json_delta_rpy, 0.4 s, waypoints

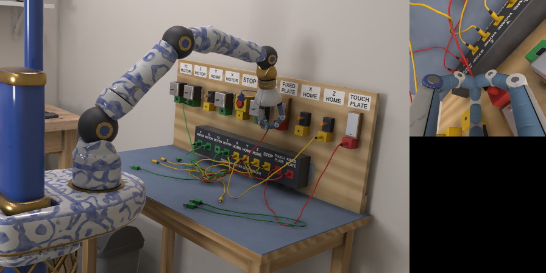R 672 -105 221, 25 4 -97, 96 15 25, 0, tips 0 -10 133, 7 -2 133, -7 -1 134. Base. Camera -689 -1252 582, 66 71 -23, 74 -67 7

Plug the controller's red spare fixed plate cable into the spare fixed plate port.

{"arm": {"position": {"x": -2.1, "y": 0.0, "z": 0.2}, "rotation": {"roll": 0.0, "pitch": 0.0, "yaw": 0.1}, "grip": 0.14, "thumb": {"thumb_x": 0.0, "thumb_y": -6.0, "thumb_z": 0.0}, "index": {"index_x": 7.9, "index_y": 10.6, "index_z": -0.6}, "middle": {"middle_x": -8.1, "middle_y": 9.9, "middle_z": -1.7}}, "base": {"forward": 0.0, "left": -0.1, "turn_left": 0.0}}
